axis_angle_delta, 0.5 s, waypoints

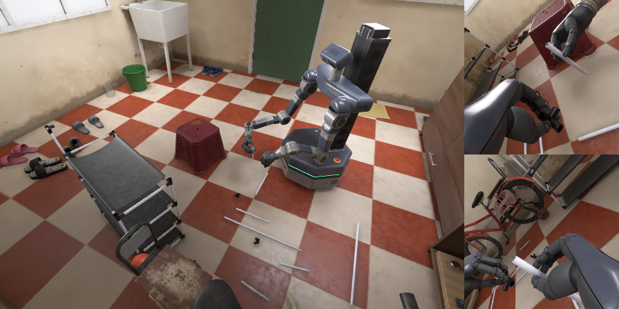R 529 61 309, -43 89 -16, 90 40 -19, 7, tips 16 34 124, 24 55 126, 6 56 125, -10 43 56, -22 42 51. L 465 206 310, 12 -6 -99, -87 47 -13, 7, tips 14 -35 124, 25 -56 126, 7 -58 126, -10 -43 56, -22 -41 51. Base. Camera 859 1273 1392, -11 -73 -67, -99 14 1

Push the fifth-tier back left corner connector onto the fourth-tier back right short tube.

right position: -1.7 -2.7 0.1; rotation: 0.39 -0.61 0.69 9.8; gripper: 0.0; thumb: 0.4 1.9 -0.7; index: -0.2 -1.1 -0.5; middle: 0.0 -0.6 -0.3; ring: 0.0 0.0 0.0; little: 0.1 -0.1 0.0
left position: 1.0 -10.5 6.0; rotation: -0.01 -0.11 -0.99 20.6; gripper: 0.0; thumb: 0.3 -2.1 -0.9; index: -0.4 1.3 -0.6; middle: -0.2 1.1 -0.6; ring: 0.0 0.0 0.0; little: 0.0 0.0 0.0
base: 0.0 0.0 0.0
